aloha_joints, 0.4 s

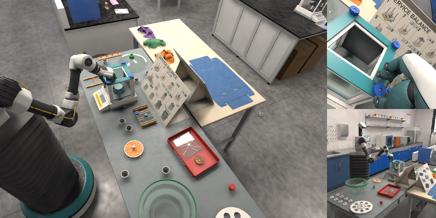R joints 21 13 115 -11 -107 36, 461 -351 243, 1 1 -100, 73 -69 0, 17, tips 11 30 124, 25 62 125, 6 63 125, -10 41 57, -22 41 52. Torso joints 443. Base. Camera -341 -912 1123, 63 16 -76, 31 -95 6
[0.361, 0.233, 2.012, -0.194, -1.869, 0.629, 0.18, 0.011, 0.030, 0.124, 0.025, 0.062, 0.125, 0.006, 0.063, 0.125, -0.010, 0.041, 0.057, -0.022, 0.041, 0.052, 0.443, 0.000, 0.000, 0.000]

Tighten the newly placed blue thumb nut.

[0.421, 0.133, 1.911, -0.434, -1.918, 0.756, 0.02, 0.019, 0.054, 0.115, 0.022, 0.050, 0.121, 0.005, 0.051, 0.120, -0.011, 0.042, 0.056, -0.021, 0.042, 0.051, 0.443, 0.000, 0.000, 0.000]
